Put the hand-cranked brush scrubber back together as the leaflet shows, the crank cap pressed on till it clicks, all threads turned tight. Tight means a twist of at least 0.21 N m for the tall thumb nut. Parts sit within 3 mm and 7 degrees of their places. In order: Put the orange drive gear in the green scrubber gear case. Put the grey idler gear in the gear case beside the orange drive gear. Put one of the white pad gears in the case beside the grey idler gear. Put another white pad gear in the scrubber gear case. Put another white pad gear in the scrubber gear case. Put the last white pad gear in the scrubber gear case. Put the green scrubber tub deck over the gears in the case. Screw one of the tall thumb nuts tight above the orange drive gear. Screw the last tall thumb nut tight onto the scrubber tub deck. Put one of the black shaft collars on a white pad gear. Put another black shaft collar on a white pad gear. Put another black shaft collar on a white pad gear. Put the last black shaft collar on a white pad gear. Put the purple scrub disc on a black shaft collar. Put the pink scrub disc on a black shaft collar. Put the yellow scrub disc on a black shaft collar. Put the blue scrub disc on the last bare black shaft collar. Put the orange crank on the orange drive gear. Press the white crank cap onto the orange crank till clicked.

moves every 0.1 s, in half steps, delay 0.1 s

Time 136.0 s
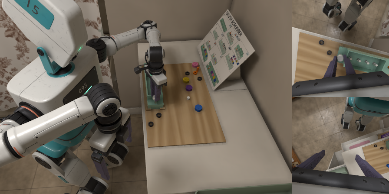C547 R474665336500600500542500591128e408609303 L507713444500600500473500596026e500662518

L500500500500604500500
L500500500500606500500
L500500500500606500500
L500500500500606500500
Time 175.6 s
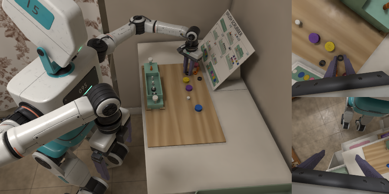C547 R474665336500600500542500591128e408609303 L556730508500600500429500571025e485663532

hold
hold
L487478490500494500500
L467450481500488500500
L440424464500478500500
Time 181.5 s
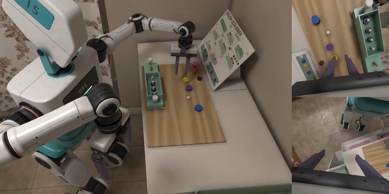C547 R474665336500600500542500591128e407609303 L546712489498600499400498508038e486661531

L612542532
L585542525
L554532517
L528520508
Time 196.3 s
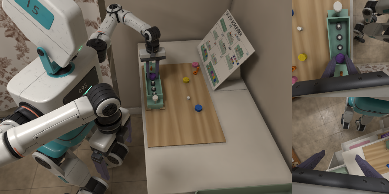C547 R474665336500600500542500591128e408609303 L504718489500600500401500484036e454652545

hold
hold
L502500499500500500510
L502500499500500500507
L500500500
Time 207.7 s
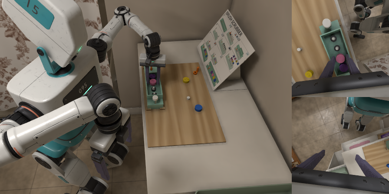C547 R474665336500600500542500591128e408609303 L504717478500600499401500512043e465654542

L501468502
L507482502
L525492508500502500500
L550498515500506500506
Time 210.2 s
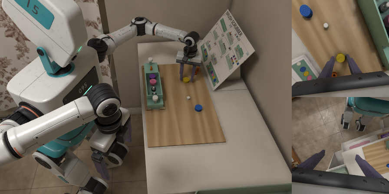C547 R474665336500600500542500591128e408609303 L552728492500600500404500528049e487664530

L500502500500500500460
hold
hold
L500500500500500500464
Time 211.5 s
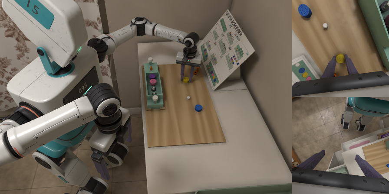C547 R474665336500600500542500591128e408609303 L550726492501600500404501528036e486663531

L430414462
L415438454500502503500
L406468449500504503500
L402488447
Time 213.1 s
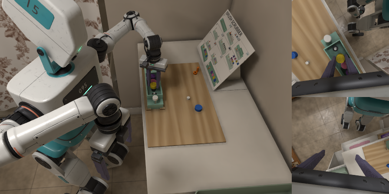C547 R474665336500600500542500591128e408609303 L505715467500600500406500533036e478658537

hold
hold
L500504500
L502508499
L502510499
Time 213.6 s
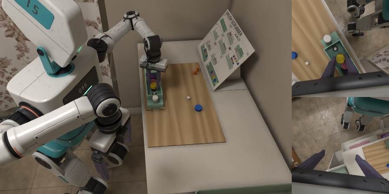C547 R474665336500600500542500591128e408609303 L505716467500600500405500533036e478659537

L500510500
L501508502
L501512502
L500500500
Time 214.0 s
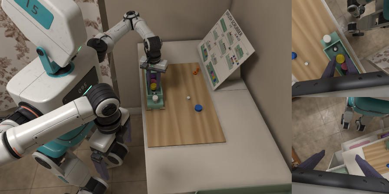C547 R474665336500600500542500591128e408609303 L505717467500600500405500533036e477658537

hold
hold
hold
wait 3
L500498500
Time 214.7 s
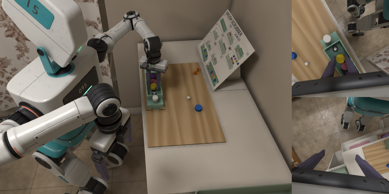C547 R474665336500600500542500591128e408609303 L505716467500600500405500533036e478659537

L500496500500488500500
L500498500500464500500
L500502500500462500500
L500506500500480500500
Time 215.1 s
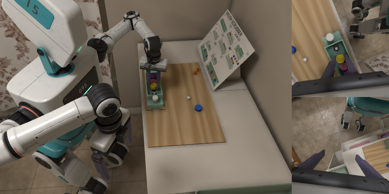C547 R474665336500600500542500591128e408609303 L505716467500600500401500514036e478659537

L500508500
L500508500
L500508500
L500510500
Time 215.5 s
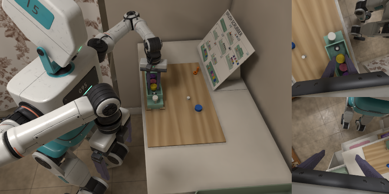C547 R474665336500600500542500591128e408609303 L505718467500600500401500512036e477659537

L500508500
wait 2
L500502500500500500510
L500502500500500500507
hold
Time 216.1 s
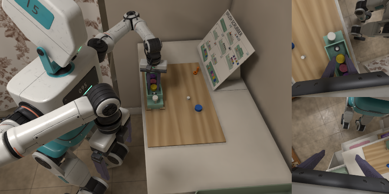C547 R474665336500600500542500591128e408609303 L505719467500600500401500512036e477659537

hold
hold
hold
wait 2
L500480500
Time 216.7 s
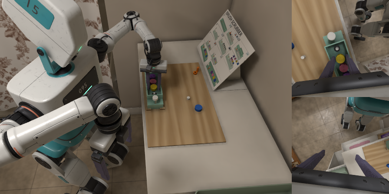C547 R474665336500600500542500591128e408609303 L505719467500600500401500512043e477659537

L500460500
L500464500
L503480497
L518492493
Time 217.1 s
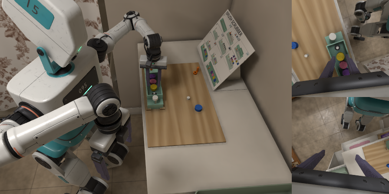C547 R474665336500600500542500591128e408609303 L505712467500600500401500512043e478659536

L537498484501502502506
L566500469
L594500456500504500500
L612502449499506498500
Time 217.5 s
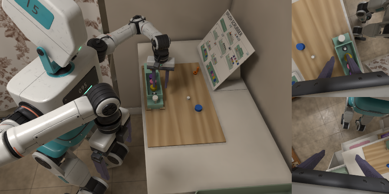C547 R474665336500600500542500591128e408609303 L516712462499600500401499513049e486662531

L617502446e572520422
L619504445500504497500e569510414
L619510445500506497500e560494417
L616528448500506497500e552494416
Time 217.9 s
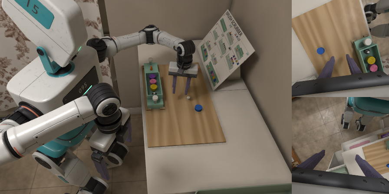C547 R474665336500600500542500591128e408609303 L544713449498600500402498518049e505666509

L608542454
L581542465499504496500
L551532480
L526518491
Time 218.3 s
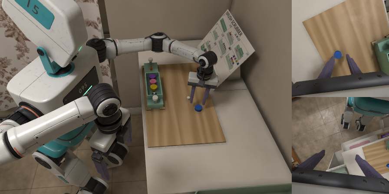C547 R474665336500600500542500591128e408609303 L561721441498600500402498520049e512667495

L510510497
L502506499
hold
hold
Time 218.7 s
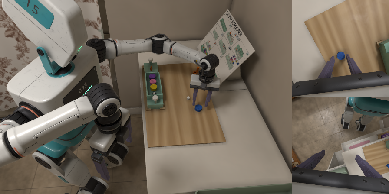C547 R474665336500600500542500591128e408609303 L562723440500600500402500520049e512668494

hold
L497508500500486500500
L496514498500474500500
L496524498500480500500
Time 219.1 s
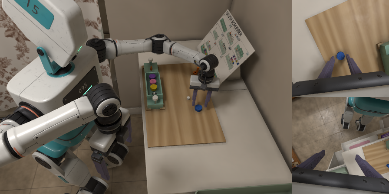C547 R474665336500600500542500591128e408609303 L562724440500600500401500513049e512668494

L499530498
L500526500
L500516500500500500460
L500508500500500500460
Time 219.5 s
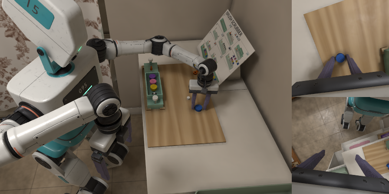C547 R474665336500600500542500591128e408609303 L562729440500600500400500507049e511671495

L500502500500500500460
L500500500500500500460
L500500500500500500490
L500500500500500500490
L500500500500500500490
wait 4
L485476505
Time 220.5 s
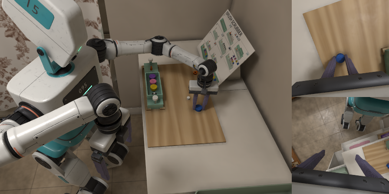C547 R474665336500600500542500591128e408609303 L562730440500600500400500507036e511671495

L465450512
L435424519
L409416526501498502500
L393436532
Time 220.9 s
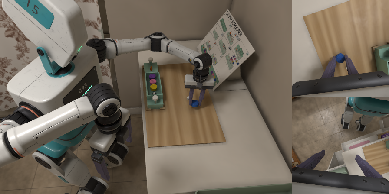C547 R474665336500600500542500591128e408609303 L551718443501600500400501507036e508667505

L383468535500498503500
L378490536
L381498537501498504500
L387500534501496504500
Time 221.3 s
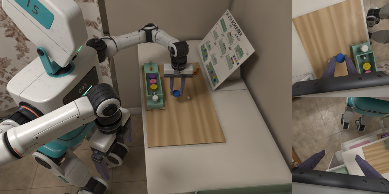C547 R474665336500600500542500591128e408609303 L526711451502600500400502506036e498664520

L397502531
L423502521
L451502513
L477506507
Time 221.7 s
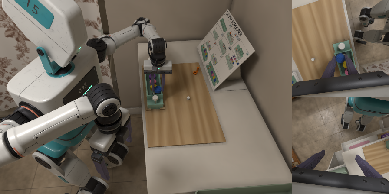C547 R474665336500600500542500591128e408609303 L507711457501600500400501504036e490662528

L493510501
L500518500
L500522500
L500514500
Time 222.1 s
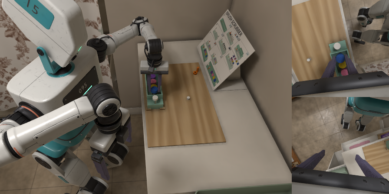C547 R474665336500600500542500591128e408609303 L506714457500600500400500504036e489663529

L500504500
hold
hold
L500502500
L502506499
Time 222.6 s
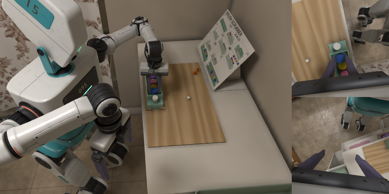C547 R474665336500600500542500591128e408609303 L506715457500600500400500504036e488663529

L502510499
L500510500
L500508500
L500508500
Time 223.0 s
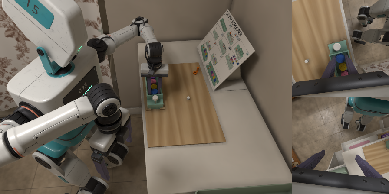C547 R474665336500600500542500591128e408609303 L506717457500600500400500504036e488663529

L500510500
L500510500
L500506500
hold
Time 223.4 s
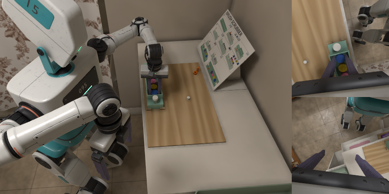C547 R474665336500600500542500591128e408609303 L506719457500600500400500504036e488664529

hold
L500504500500500500510
L500504500500498500507
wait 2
L500500500
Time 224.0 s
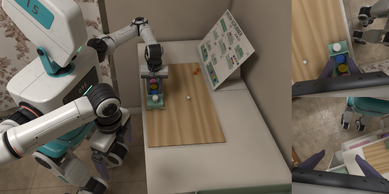C547 R474665336500600500542500591128e408609303 L506720457500600500400500504046e488664529

hold
hold
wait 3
L500480500
L500460500
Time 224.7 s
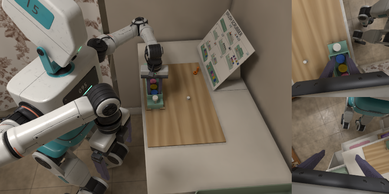C547 R474665336500600500542500591128e408609303 L506719457500600500400500503043e488663529

L500462500
L501478502
L515490511500504500500
L532498525500510500495
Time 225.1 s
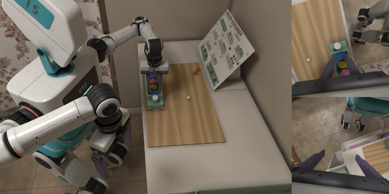C547 R474665336500600500542500591128e408609303 L506712458500600500400500504043e489662529

L559500550500518500500
L583500571500524500500
L595500582500528500500
L601500587502530499500
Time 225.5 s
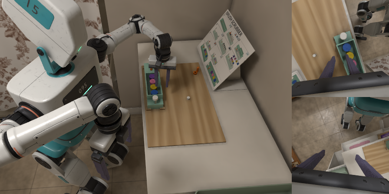C547 R474665336500600500542500591128e408609303 L520712469499600499402499519037e483661533

L604500587502530499500
L603502588502532499500
L603502588502532496500e521502487
L604502587502530496500e530498480
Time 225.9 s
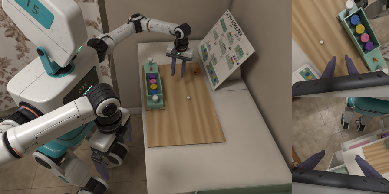C547 R474665336500600500542500591128e407609303 L543712488498600499409499541038e485661532

L602512584502530496500e538506470
L593526578503528497500
L569530559503520497500
L544526536503512497500
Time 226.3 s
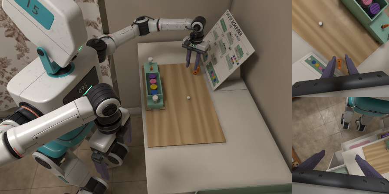C547 R474665336500600500542500591128e407609303 L563716506499600499419499559038e494663524

L523518517503506497500
L508510503
L503506500
hold
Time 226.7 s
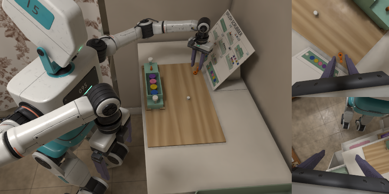C547 R474665336500600500542500591128e408609303 L567719509499600500422499562038e495664523

hold
hold
L499510498
L499522498499498498500
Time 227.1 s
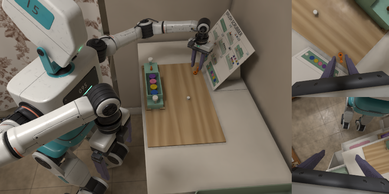C547 R474665336500600500542500591128e408609303 L567720509500600501422500562038e495664523

L500536500
L501544502
L500538500
L499526498500500500462
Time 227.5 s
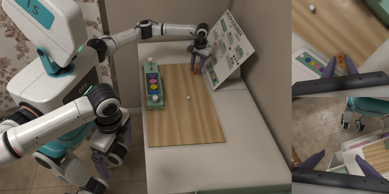C547 R474665336500600500542500591128e408609303 L568728509500600500421500562038e494666524

L500512500
L500504500
hold
hold
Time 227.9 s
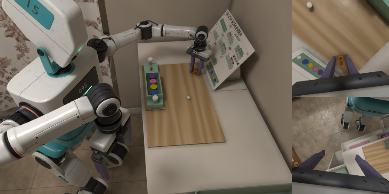C547 R474665336500600500542500591128e408609303 L567730509500600500421500562023e494666524

hold
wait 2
L487476500500490500500
L470450499500478500500
L446426499500460500500
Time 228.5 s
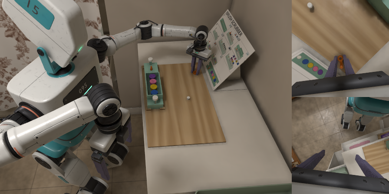C547 R474665336500600500542500591128e408609303 L566727509501600500418500557023e491665526

L426418500498442501500
L413438501498432501500
L408470500497428503500
L406492499497428503500
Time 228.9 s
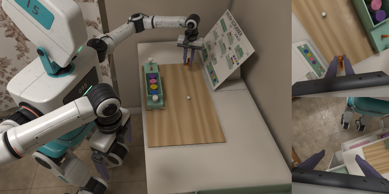C547 R474665336500600500542500591128e408609303 L552713509502600501403501524023e482660534

L406498499498428504500
L406500499498426504500
L408502500498426501500
L408502500498426501500e413474522
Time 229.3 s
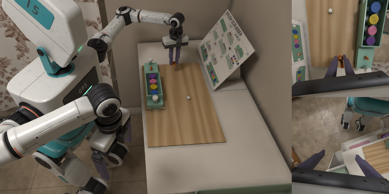C547 R474665336500600500542500591128e408609303 L532712509501600500405501469023e465653542

L406500499498428501500e415478515
L409500499498430501500e417478508
L418502500498436501500
L439500500497452503500
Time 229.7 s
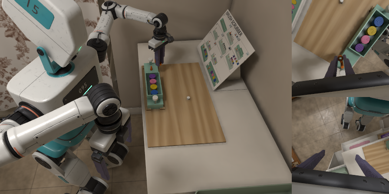C547 R474665336500600500542500591128e408609303 L512712509501600501435501424023e446648546

L463502500498470501500
L482508500500486503500
L494512500
L500510500
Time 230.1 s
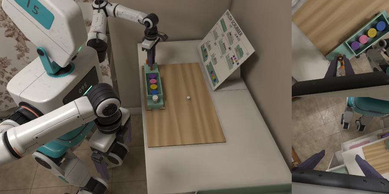C547 R474665336500600500542500591128e408609303 L502713509500600500456500410023e437645546

hold
hold
hold
L500502500
L501506502
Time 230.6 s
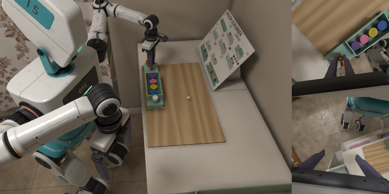C547 R474665336500600500542500591128e408609303 L502714509500600500456500410023e437645546

L501510502500498500500
L500510500
L500510500
L500510500
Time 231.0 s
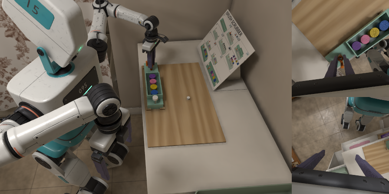C547 R474665336500600500542500591128e408609303 L502716509500600500457500410023e437645546

L500510500
L500512500
L502512499
L502510499
